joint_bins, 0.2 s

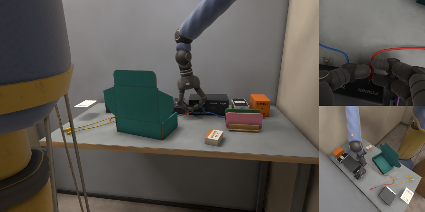R joints 79 89 -112 107 -65 -17 48, 423 -741 46, -7 -16 -98, 51 84 -18, 1, tips 0 -14 160, 15 8 161, -15 11 161. Torso joints 846. Base. Camera -478 -249 400, 90 -31 -31, -34 -94 -5

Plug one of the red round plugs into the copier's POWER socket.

128 127 128 126 129 128 128 0 128 128 128 128 128 128 128 128 128 128 128 128 128
